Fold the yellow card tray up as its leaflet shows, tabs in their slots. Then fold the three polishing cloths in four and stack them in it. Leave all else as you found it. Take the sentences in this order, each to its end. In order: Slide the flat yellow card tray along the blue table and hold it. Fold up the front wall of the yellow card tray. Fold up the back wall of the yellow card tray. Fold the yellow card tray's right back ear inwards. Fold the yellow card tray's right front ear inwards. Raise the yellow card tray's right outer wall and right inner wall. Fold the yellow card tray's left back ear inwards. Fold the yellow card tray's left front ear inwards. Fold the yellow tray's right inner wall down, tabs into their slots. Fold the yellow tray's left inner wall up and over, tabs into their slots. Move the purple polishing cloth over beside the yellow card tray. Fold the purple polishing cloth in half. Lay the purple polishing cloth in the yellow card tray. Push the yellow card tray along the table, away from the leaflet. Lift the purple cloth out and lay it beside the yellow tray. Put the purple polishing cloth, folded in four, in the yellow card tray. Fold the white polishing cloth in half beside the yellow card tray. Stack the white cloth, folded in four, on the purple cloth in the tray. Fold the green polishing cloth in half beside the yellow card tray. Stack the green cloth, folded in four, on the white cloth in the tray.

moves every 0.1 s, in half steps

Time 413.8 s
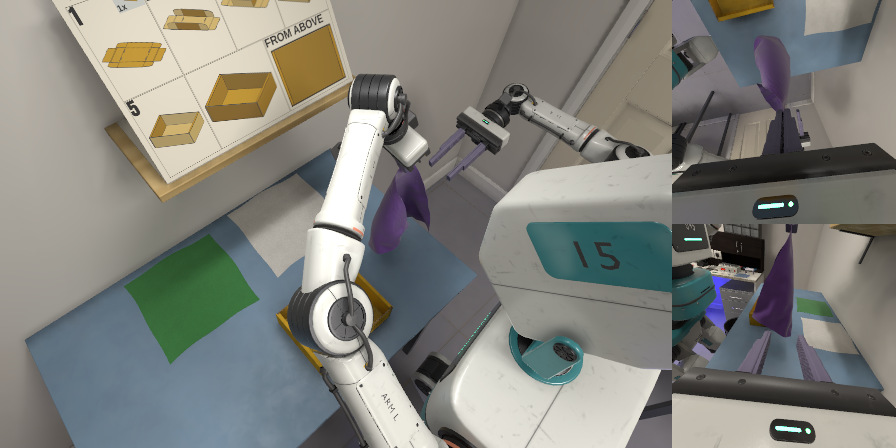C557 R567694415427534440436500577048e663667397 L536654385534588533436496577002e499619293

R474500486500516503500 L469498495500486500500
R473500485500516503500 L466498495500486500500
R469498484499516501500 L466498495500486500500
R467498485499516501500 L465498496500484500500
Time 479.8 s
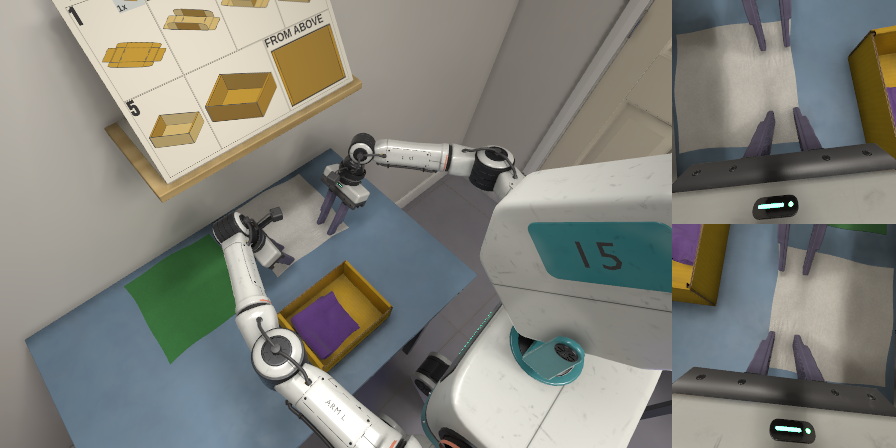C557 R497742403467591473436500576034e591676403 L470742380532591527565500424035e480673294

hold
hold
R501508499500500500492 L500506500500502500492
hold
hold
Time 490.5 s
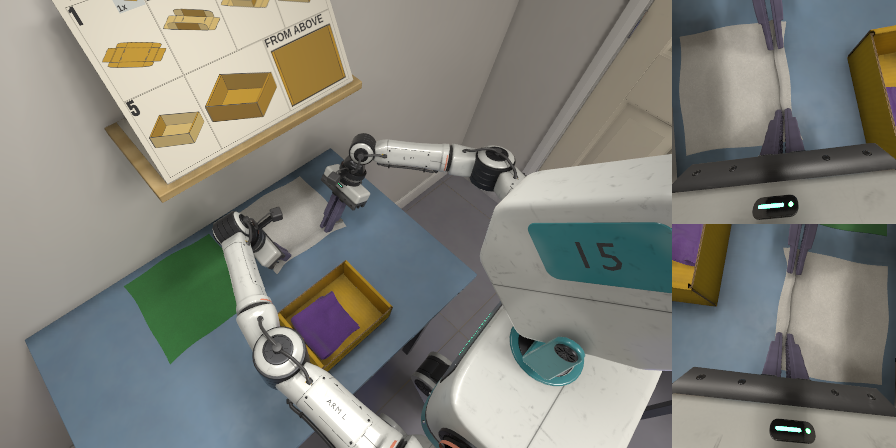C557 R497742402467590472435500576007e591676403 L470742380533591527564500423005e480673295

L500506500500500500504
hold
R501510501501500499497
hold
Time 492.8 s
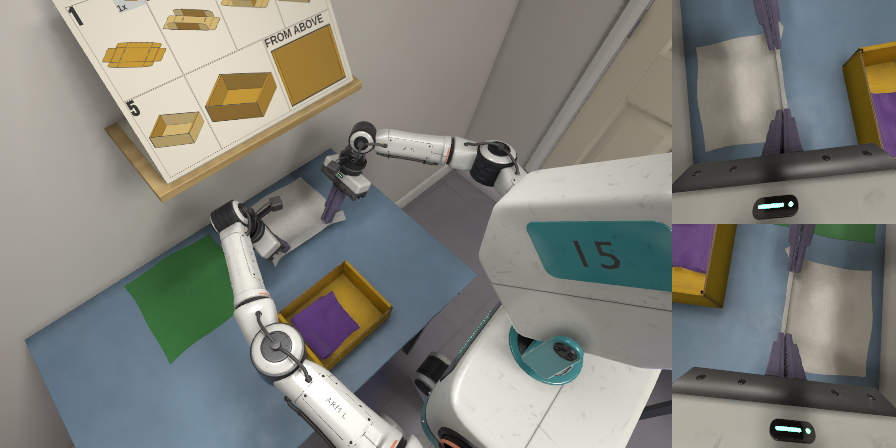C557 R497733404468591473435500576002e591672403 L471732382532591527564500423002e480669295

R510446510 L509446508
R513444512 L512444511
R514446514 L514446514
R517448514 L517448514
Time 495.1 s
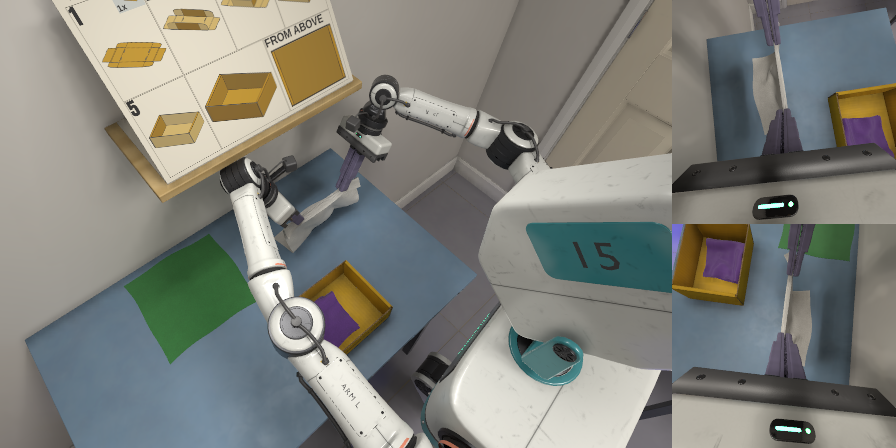C557 R507707411468590472435501576002e598660406 L480709388533590526565498424002e487656302

E509442
E515411
E518394
E517397
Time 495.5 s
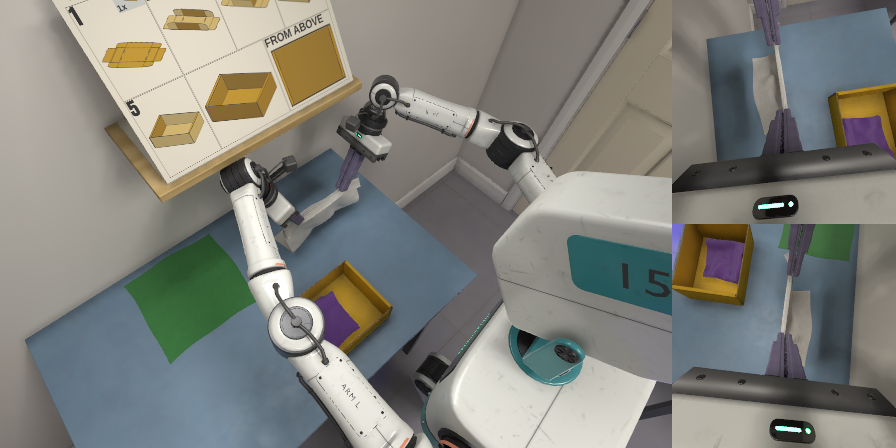C557 R507707411468590472435501576002e598660406 L480709388533591526565498424002e487656302

E513420
hold
hold
hold
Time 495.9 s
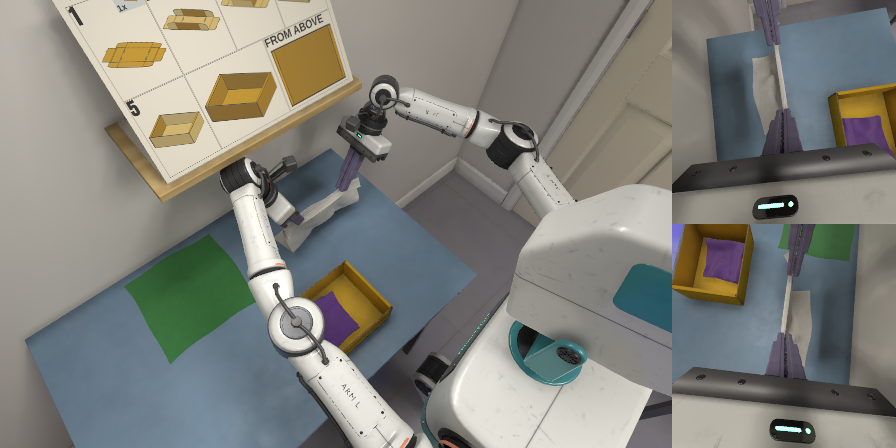C557 R507707411468590472435501576002e598660406 L480709388533591526565498424002e487656302

hold
hold
hold
hold
R512504495502502499500 L509500495503500503500
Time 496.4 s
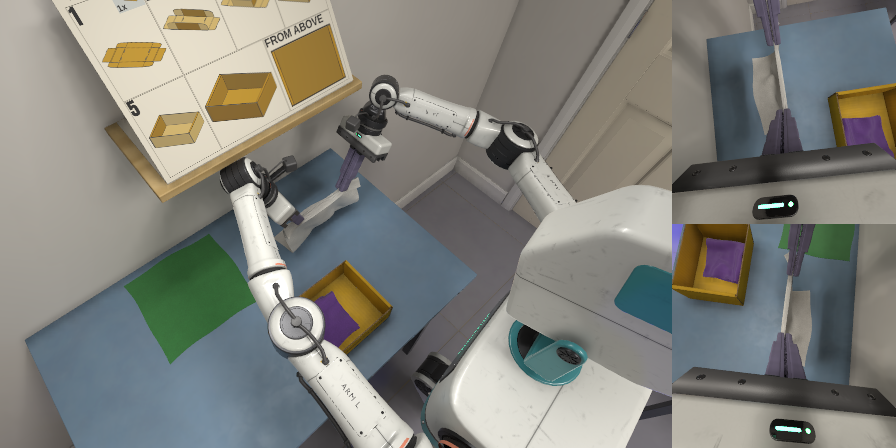C557 R507707411468590472435501576002e598660406 L481709388533591526565499424002e487656302

R522506489 L521500488
R534502484503500500500 L534500484501500502500
R544496487 L542494488
R547486497 L544482497
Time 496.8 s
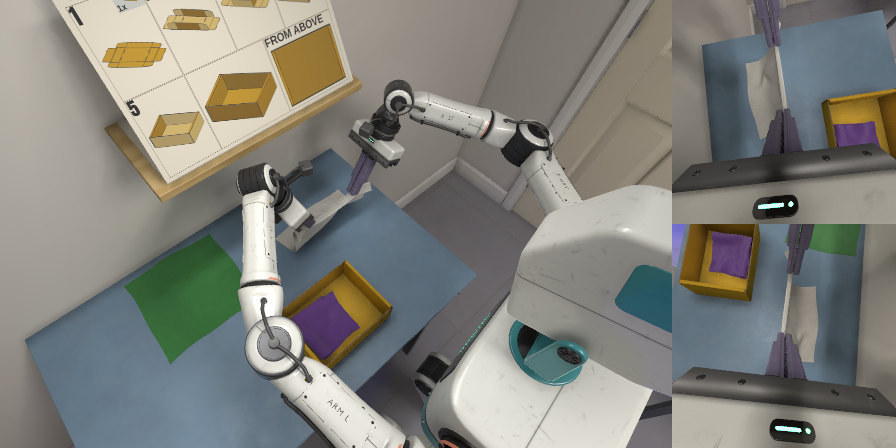C557 R515707408467591474436499576002e607661408 L488708386531591528565501424002e479656294

R544476505 L542472506
R540470513499500498500 L540468513
R539468515 L539464515
R537466516 L539464515
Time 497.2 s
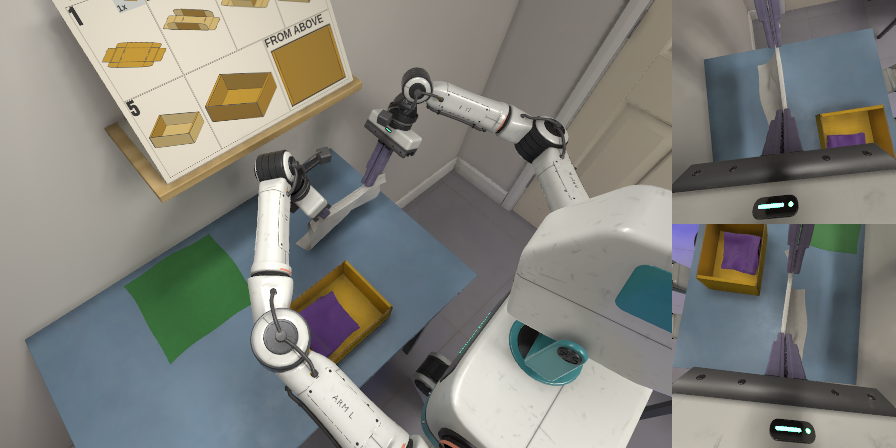C557 R524700411468591473436499577002e614659409 L497701388532591527565500424002e482652295

R534466516 L536462514
R535468517499498498500 L535464517
R535468517 L535464517500498500500
R539468515500498500500 L540468513
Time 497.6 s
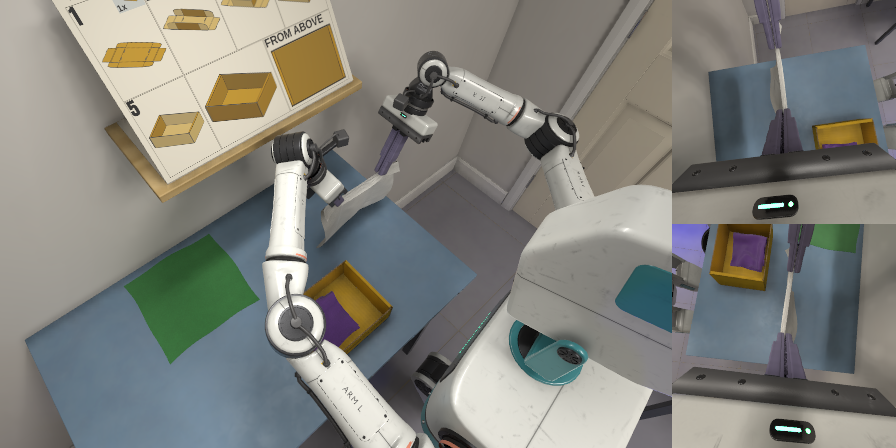C557 R532693414468591473435500576002e619657409 L505693392532591527566500424002e487648299

R540470510 L542470512
R543474508 L545472507
R545478504500498497500 L545478501502498499500
R545484491 L546484492
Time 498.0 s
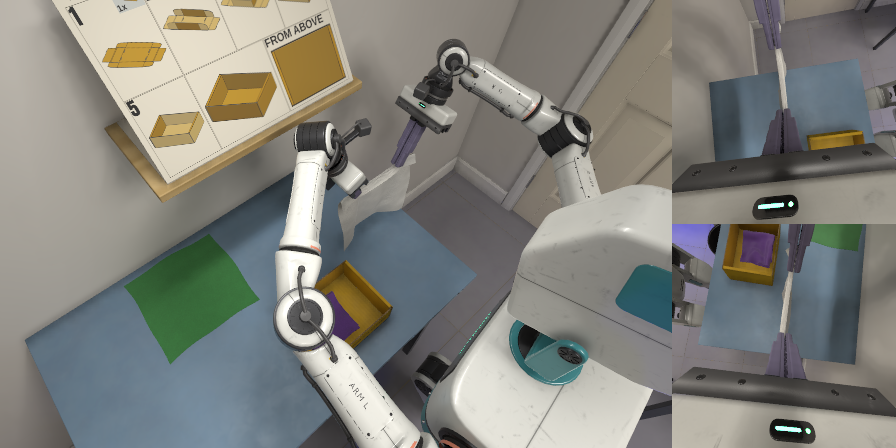C557 R541688416469591473434500575002e626656409 L515688393531591528566501425002e490644301

R544492481500498500500 L546492480
R545496475 L546496474500498500500
R544498471 L545498470
R541498468 L540500466
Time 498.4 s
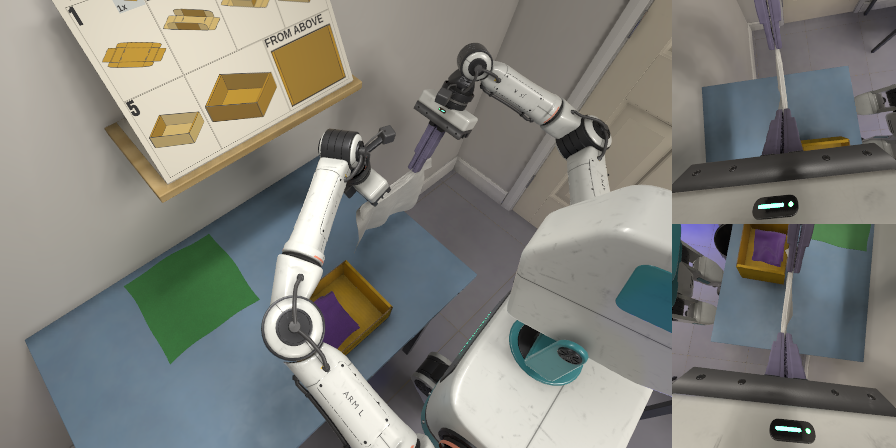C557 R551687410468591473434499575002e636657408 L525687387530591529567501426002e486642297

R538500465 L538500465
R537502463 L538500465
R537502463 L537502463
R538502465 L537502463
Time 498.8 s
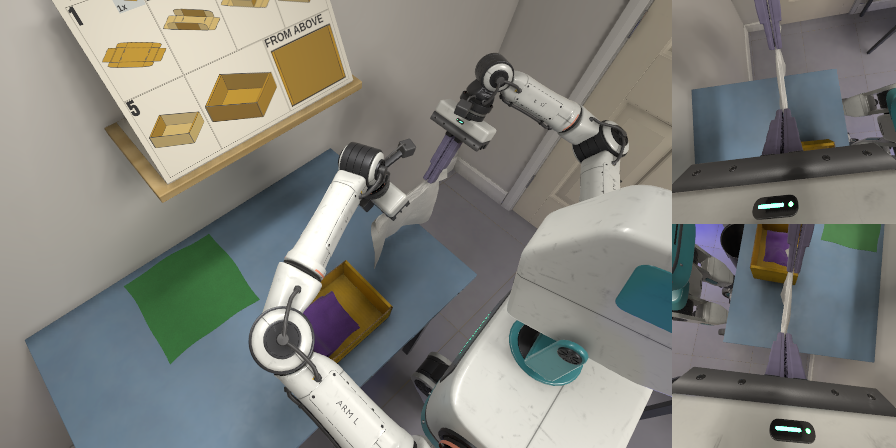C557 R559687402468591473434499575002e645658405 L533687379531591529567501426002e483641293

R537502463 L537502463e493488485
R537502463 L537502463e494486484
R537502463e540498482 L536502462
R536502462 L536504462
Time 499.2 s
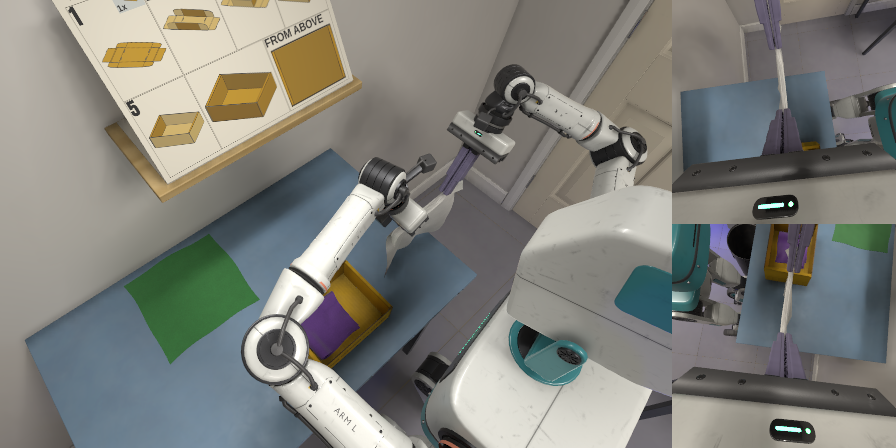C557 R567688394468591473434499575002e654659402 L542688371531591529567501426002e481638289

R536502462 L536504462
R533504464 L533502464
R528504468 L528502468
R524502472 L522504473
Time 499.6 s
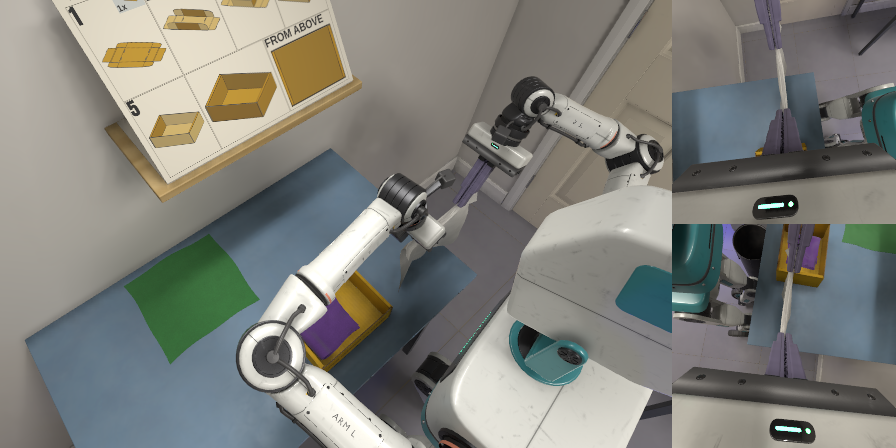C557 R574688386469591473434499575002e662660398 L548689363531591529567501426002e480637287

R520502478 L520502478
R516502481 L516502481
R512502487 L513502484
R508500491 L509502489
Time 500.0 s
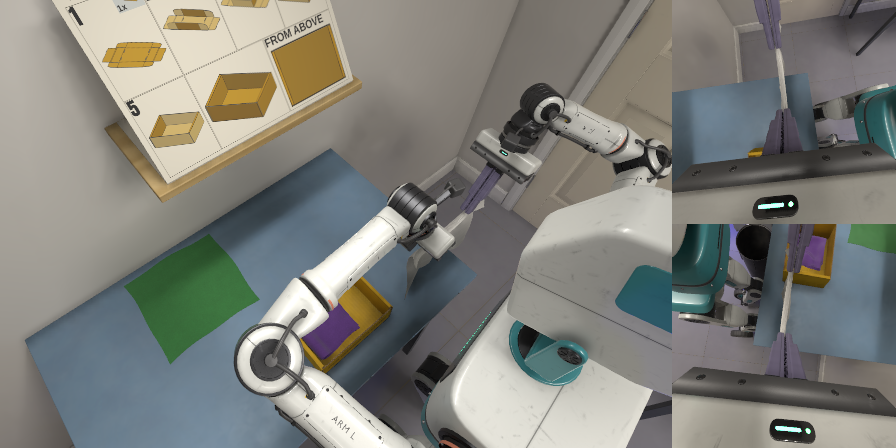C557 R577689382469591473434500575002e665661395 L552689359531591529567501426002e480636285

R505500493 L506500495
R503500497 L503500497
R502500499
hold
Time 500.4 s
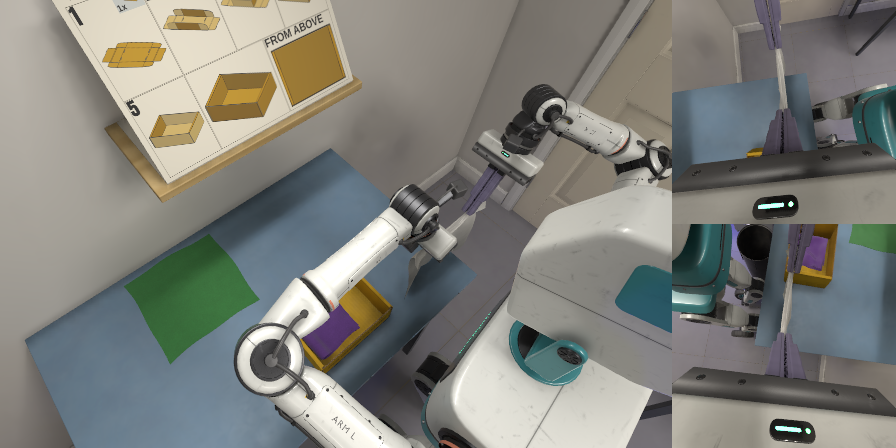C557 R578689381469591473434500575002e666661395 L552689359531591529567501426002e480635285

hold
hold
E499509
E495533
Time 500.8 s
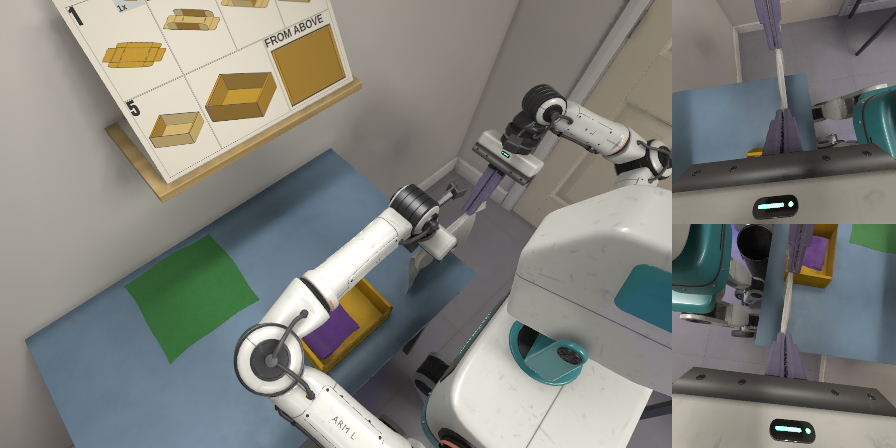C557 R578689381469591473434500575002e666661395 L552689359531591529567501426002e480635285

E489565
E484593
E482606
E484599
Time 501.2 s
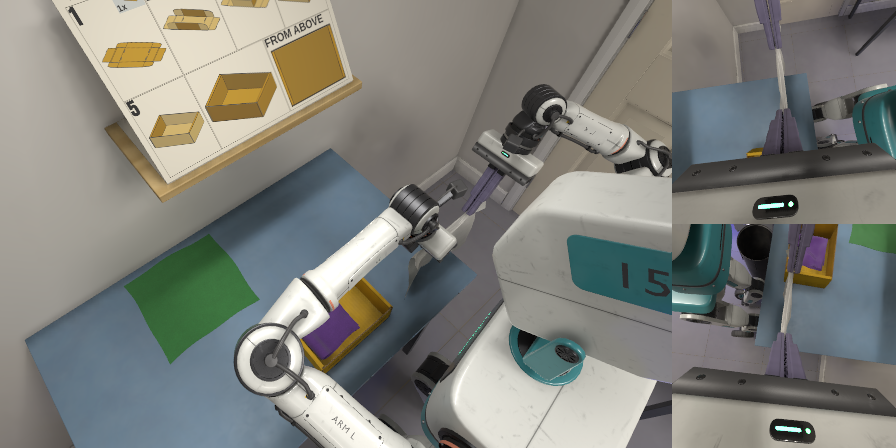C557 R578689382469591473434500575002e666661395 L552689359531591529567501426002e480635285

E488573
hold
hold
hold
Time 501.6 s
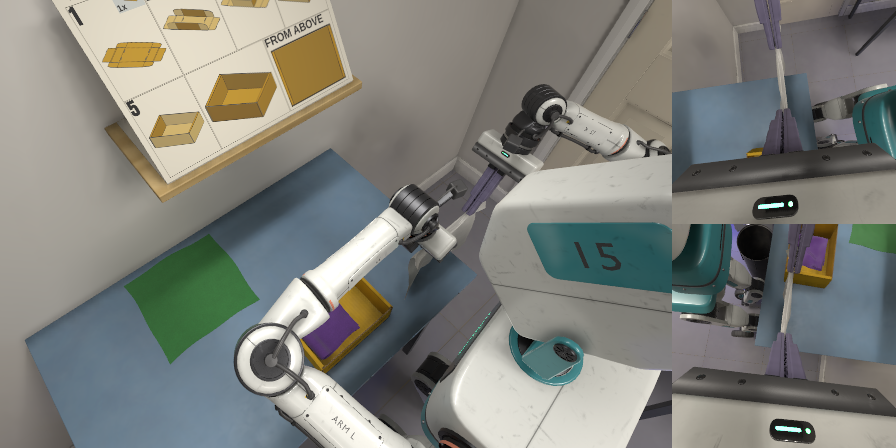C557 R578689381469591473434500575002e666661395 L552689359531591529567501426002e480635285

hold
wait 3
R497502506 L497502503
R494502509499498501500 L493502504499500499500
R490504510 L489504509
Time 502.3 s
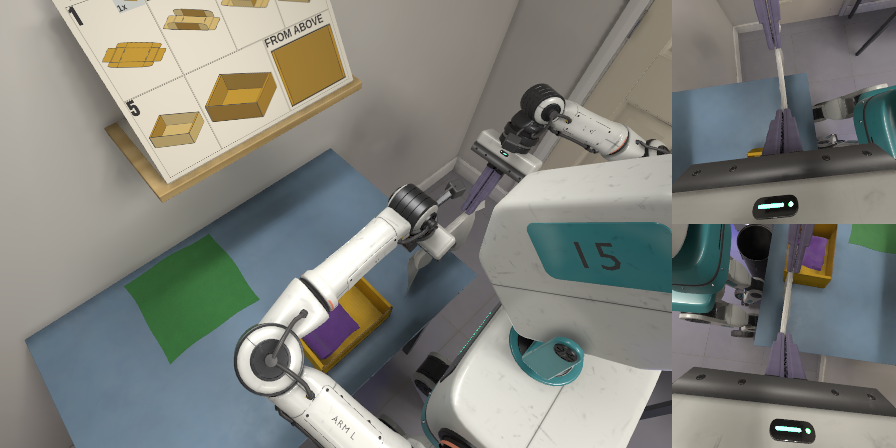C557 R577689382469591472433500574002e666661395 L552689359532591528567500426002e479636286

R488504513 L488504513
R486506517 L485506516
R483508520 L482508519
R481510520 L479510522
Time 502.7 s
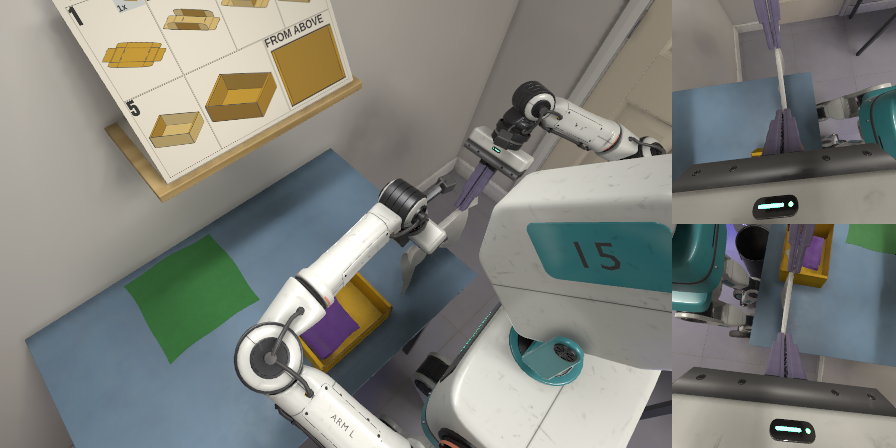C557 R574690386469590471433500574002e663661397 L548690363532591528567499426002e479638286

R479510524 L478510523
R478510526 L478510526
R476510527 L476510527
R476510527 L476510527
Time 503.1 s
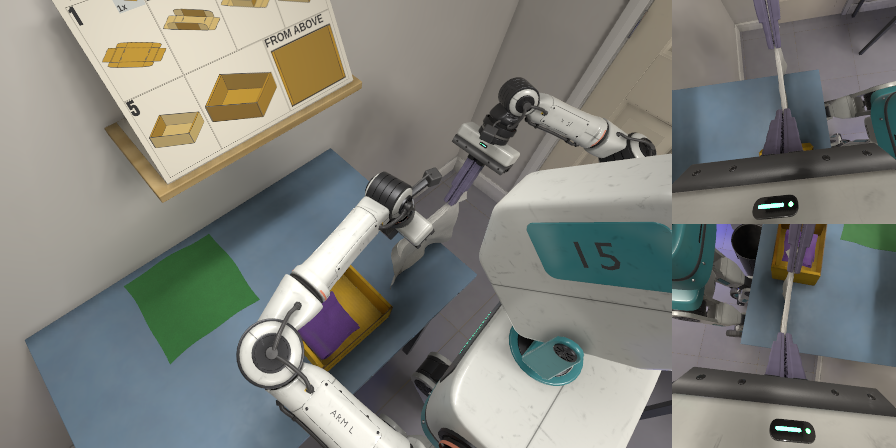C557 R569693391469591471433500574002e659661399 L544693368532591528567499426002e479641288

R475510526 L475510526
R475510526 L475508526
R476510527 L476508527
R476508527 L476510527
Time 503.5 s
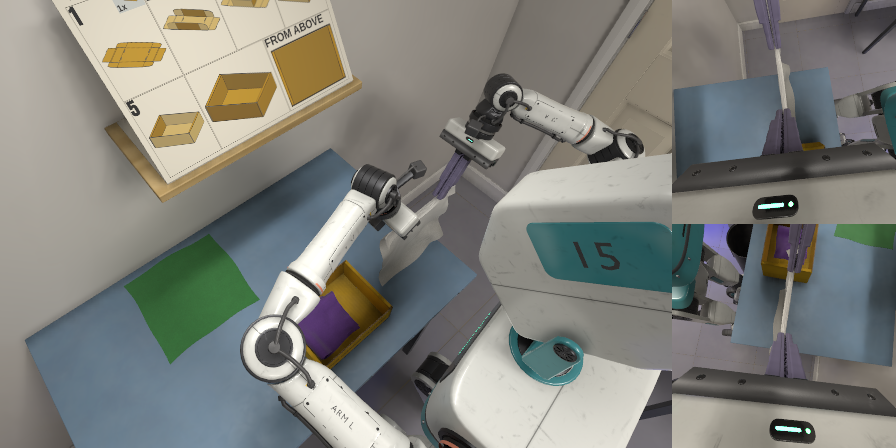C557 R564695397469591471433500574002e653661402 L538695374532591528567499426002e480643291

R476508527 L476510527
R476510527e479492507 L475510526
R476512527e478496509 L475510526
R475512526e479498507 L478512526
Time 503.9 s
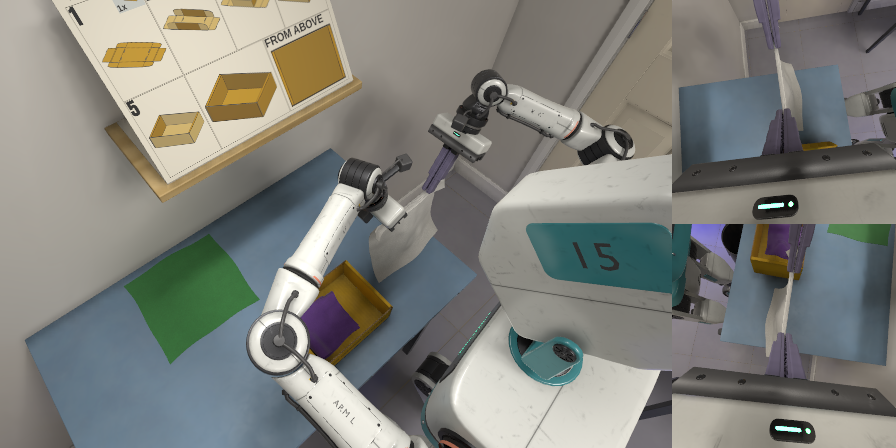C557 R558697403469590471433500574002e648661404 L533697380532591528567499426002e481646293

R478516526e479500507 L478516526
R479520524 L479522524
R479526522 L479524522
R482530519 L482528519501500501500
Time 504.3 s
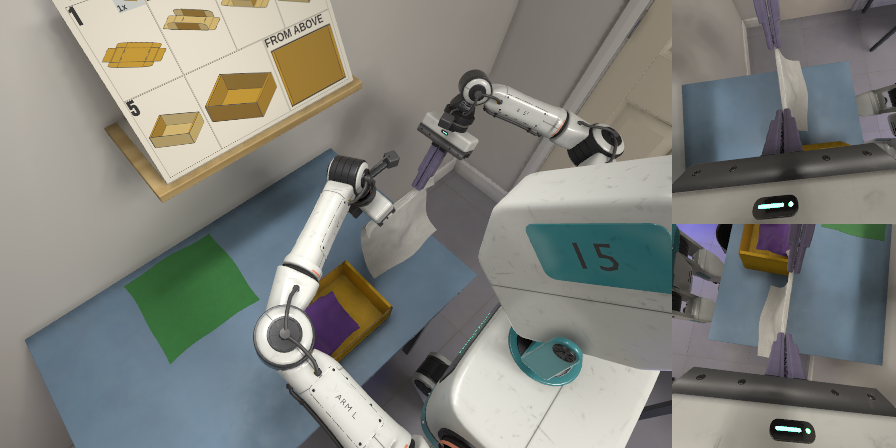C557 R554702409469591471433500574002e643661406 L528702385532591528567499426002e483649296

R485530519 L483530520
R485532519 L485532519
R483534517 L483534517
R486534514 L486536514
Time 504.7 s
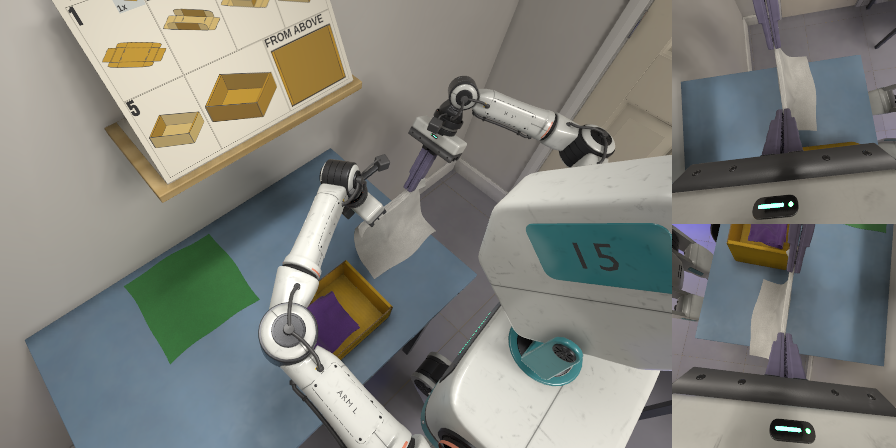C557 R550709413469591471433500574002e640663407 L525709389531591528567500425002e484654298

R488536513 L489536514
R490536510 L489536512
R492536509 L492534509
R496532507 L494532506
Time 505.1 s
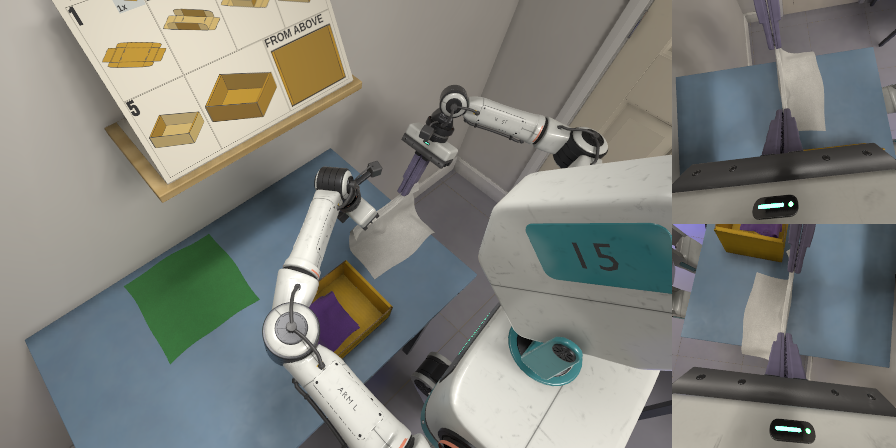C557 R548717415469591472433500574002e638666407 L522717392531591528567500426002e485658300

R499528504 L497528503
R499516501 L500516500
L500506500
hold
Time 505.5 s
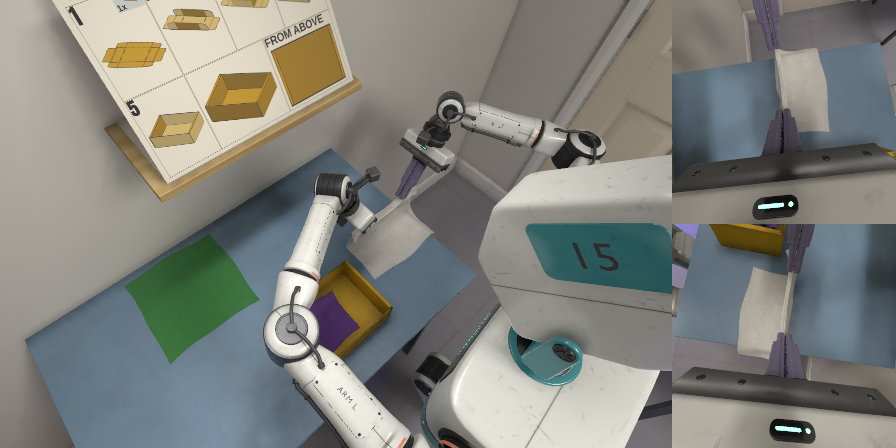C557 R547721416468591472433500574002e638667407 L522721392531591528567500426002e485660300

hold
hold
hold
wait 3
R504502496497502497500 L503502497497500497500
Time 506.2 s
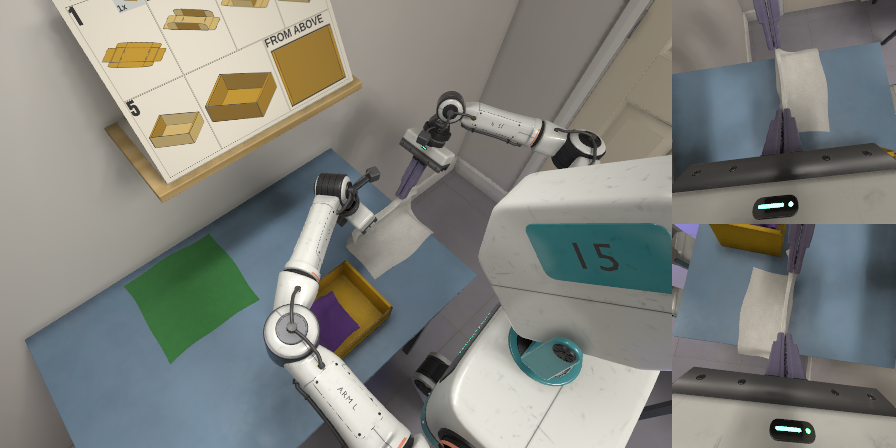C557 R547720415468591472433500574002e638667407 L522721392531591528567500426002e485660300

R507506493494502494500 L506504494494500494500
R510510490493502493500 L508508491491502492500
R512512487489500492500 L511510488490502490500
R515514484486500489500 L514514486488500489500
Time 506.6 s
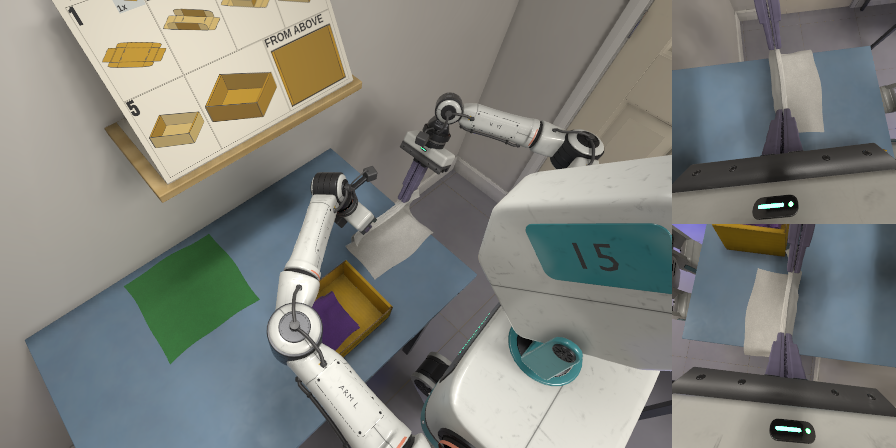C557 R550722413473590467434508575002e637667408 L524722391537590523566492425002e486662301

R515516481487500488500 L514518483486500489500
R517522480487500488500 L515522481486502489500
R519526480487502488500 L519524480487502488500
R519526480487502488500 L519526480487500488500
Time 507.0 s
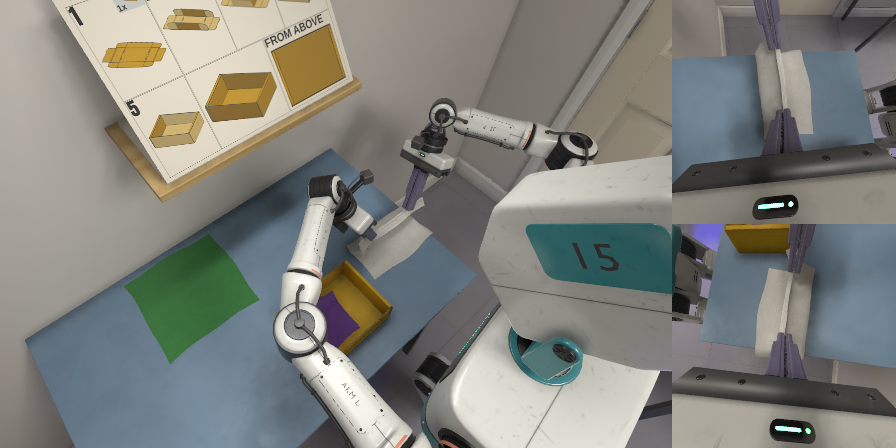C557 R553727409481588458436521574002e635669408 L527727387545588513564478426002e488666303

R518526478486500489500 L518526478486500489500
R518528478484500488500 L517528480486502489500
R518528481487500488500 L517530483486502489500
R515528484488500489500 L514528486487500490500
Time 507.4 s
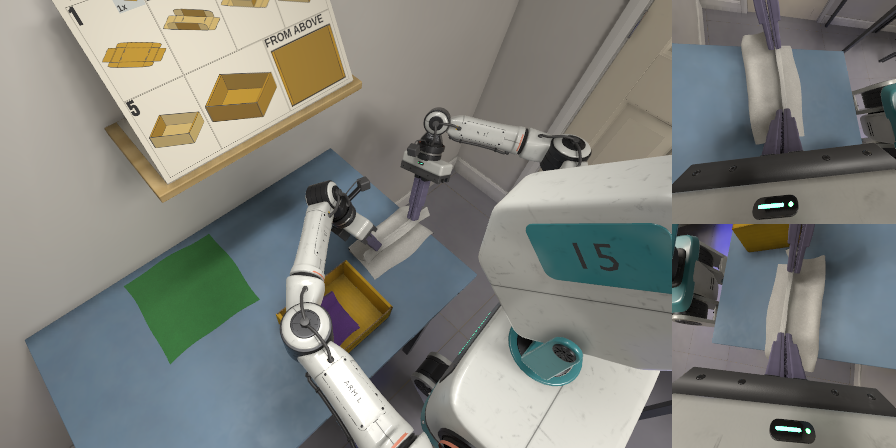C557 R557733405489585448439535571002e633672408 L531733382553585503561465429002e491671305

R510526487490500490500 L512526487490500490500
R506522491493500493500 L507522490493500493500
R506520494 L503520494
R503514497504500504500 L501516499504500504500
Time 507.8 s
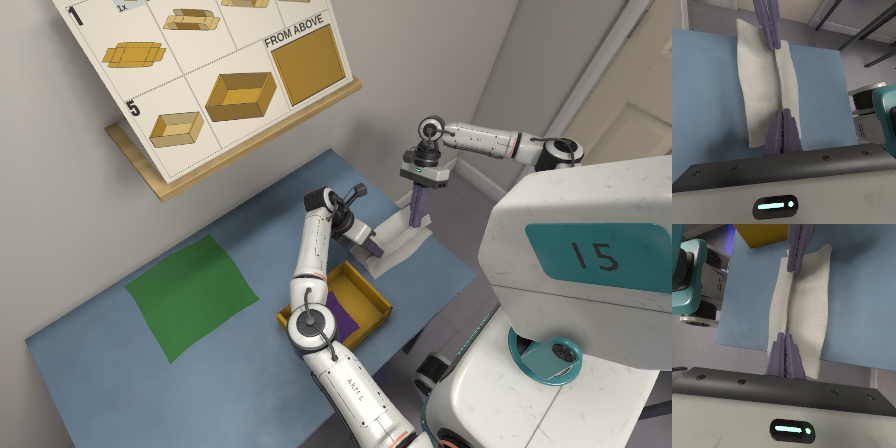C557 R559738402493582444441542569002e631674408 L533738380557582499559458431002e493675306

R501512501510500510500 L500512500510500510500
R500508503519502515500 L497508500517500517500e464482474
R497506503523502519500 L497506503523500519500
R497504503523500522500 L497504503524500521500
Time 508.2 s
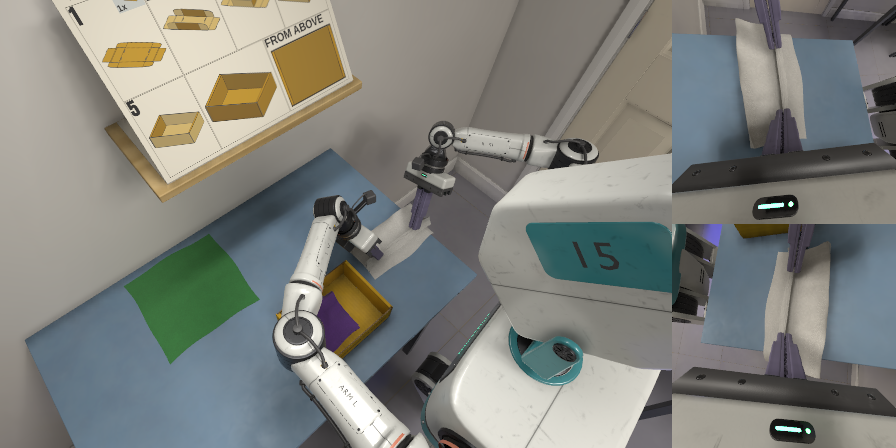C557 R559740403483588455438526574002e640673407 L533740380547588509563474427002e486673301

R497504503522500521500 L497504503523500519500
R497502503520500519500 L497502503520500517500
R497502500517500514500 L499502501517500514500
R499500501509500508500 L500500500510500507500
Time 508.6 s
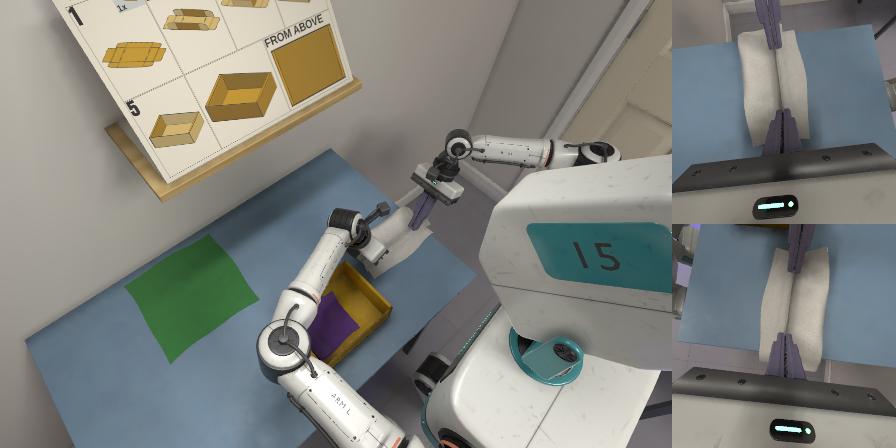C557 R558741403471590469435506576002e649671404 L532741381535591524565494424002e481669296

R499500501503500503500
R500500500
hold
hold
